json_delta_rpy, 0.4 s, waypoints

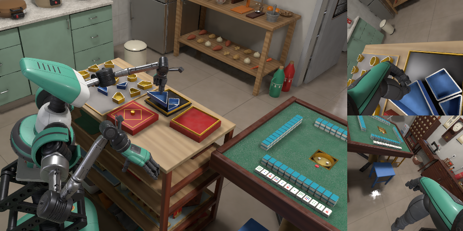R 394 -458 259, 1 1 -100, 94 -33 0, 96, tips 15 -12 123, 21 106 124, 4 106 125, -13 107 122, -28 104 102. L 671 328 88, -13 -19 -97, -20 -96 21, 0, tips 14 -39 124, 24 -52 125, 6 -54 125, -10 -43 56, -22 -42 51. Base. Camera 211 -1381 1194, 25 77 -58, 96 -26 6

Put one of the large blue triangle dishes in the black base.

{"right": {"position": {"x": -0.2, "y": 0.0, "z": 0.1}}, "left": {"position": {"x": 1.6, "y": -0.5, "z": -14.2}, "rotation": {"roll": -0.1, "pitch": 2.9, "yaw": 1.0}, "thumb": {"thumb_x": 2.0, "thumb_y": -16.6, "thumb_z": -6.0}, "index": {"index_x": -2.2, "index_y": 6.7, "index_z": -2.5}, "middle": {"middle_x": -0.4, "middle_y": 5.9, "middle_z": -2.8}, "ring": {"ring_x": -0.4, "ring_y": 0.5, "ring_z": -0.2}, "little": {"little_x": 0.7, "little_y": 0.8, "little_z": 0.7}}}
